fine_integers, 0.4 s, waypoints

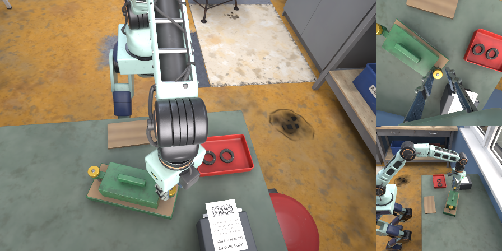R 620 49 110, 0 -1 -100, -55 84 0, 38. Base. Camera 798 14 660, -53 15 -84, 13 99 9
61980,4912,11026,9005,-30046,74,3813,0,0,0

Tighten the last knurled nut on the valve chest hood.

62017,4859,11007,17683,-25926,-42,3814,-7,-1,-2
